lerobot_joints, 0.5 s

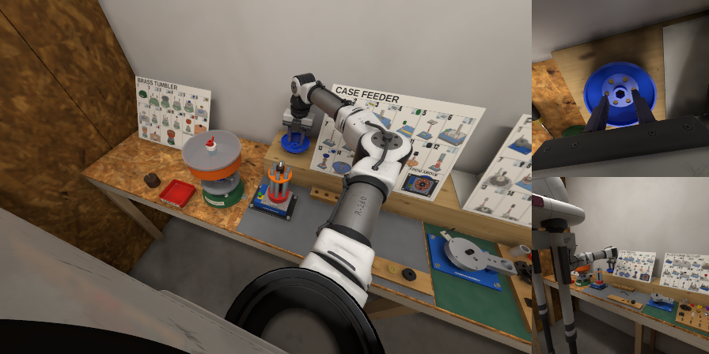R joints 18 96 -96 64 97 -87 44, 872 149 151, 1 0 -100, 2 -100 1, 40. Torso joints 657. Base. Camera 242 29 662, 60 24 -77, 37 -93 0
{"j1.pos": 18.5, "j2.pos": 95.7, "j3.pos": -96.0, "j4.pos": 64.0, "j5.pos": 97.2, "j6.pos": -87.0, "j7.pos": 44.1, "grip.pos": 36, "t1.pos": 656.9, "forward.pos": 0.0, "left.pos": 0.0, "turn_left.pos": 0.0}

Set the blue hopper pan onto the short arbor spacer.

{"j1.pos": 18.3, "j2.pos": 93.8, "j3.pos": -97.2, "j4.pos": 64.1, "j5.pos": 96.1, "j6.pos": -85.1, "j7.pos": 44.3, "grip.pos": 36, "t1.pos": 657.1, "forward.pos": 0.0, "left.pos": 0.1, "turn_left.pos": 0.0}
